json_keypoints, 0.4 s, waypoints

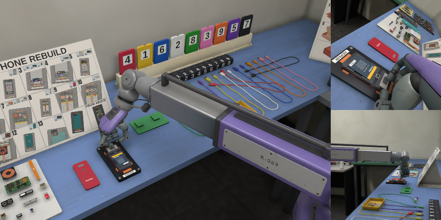R 711 -197 29, -14 3 -99, 65 76 -7, 6, tips 17 29 103, 18 65 104, 6 36 85, -9 31 78, -18 32 70. Base. Camera 363 553 851, 18 -75 -63, -96 -26 3
{"arm": {"points": [727.6, -200.9, 147.7, 702.7, -207.4, 29.7, 719.6, -187.6, 27.9], "thumb": [17.4, 29.5, 103.4], "index": [17.9, 65.5, 104.4], "middle": [6.2, 35.7, 85.4], "ring": [-8.9, 31.3, 77.7], "little": [-18.2, 32.3, 69.8]}, "base": [0.0, 0.0, 0.000]}

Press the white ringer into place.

{"arm": {"points": [726.4, -201.0, 129.9, 700.9, -208.1, 12.1, 719.1, -186.9, 10.2], "thumb": [17.4, 28.6, 103.8], "index": [17.8, 66.3, 105.5], "middle": [6.1, 36.3, 86.3], "ring": [-8.9, 31.2, 76.7], "little": [-17.5, 32.4, 70.0]}, "base": [0.1, 0.1, 0.000]}
